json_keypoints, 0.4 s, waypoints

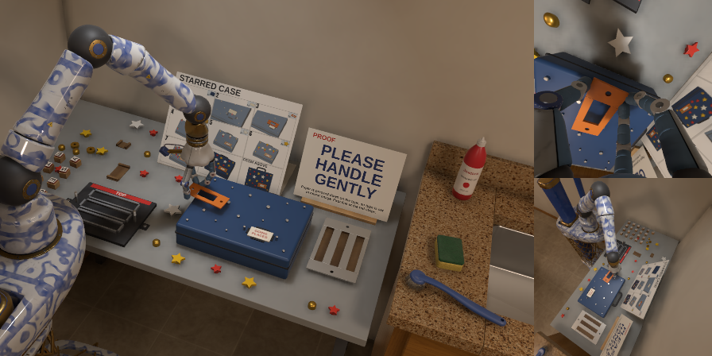R 449 -287 114, 1 -2 -100, 98 -19 1, 36, tips 0 -56 147, 8 7 147, -9 7 147. Base. Camera -786 -723 1215, 76 15 -63, 26 -96 9
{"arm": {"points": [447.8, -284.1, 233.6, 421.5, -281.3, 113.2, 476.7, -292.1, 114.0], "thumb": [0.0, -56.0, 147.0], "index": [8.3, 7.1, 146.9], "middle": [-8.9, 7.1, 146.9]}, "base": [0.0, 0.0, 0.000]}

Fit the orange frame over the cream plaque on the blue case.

{"arm": {"points": [386.4, -405.2, 240.4, 372.0, -411.7, 119.5, 414.1, -415.6, 122.2], "thumb": [0.0, -45.0, 146.9], "index": [6.7, 0.5, 145.0], "middle": [-6.6, 0.5, 144.4]}, "base": [0.2, 0.0, 0.000]}
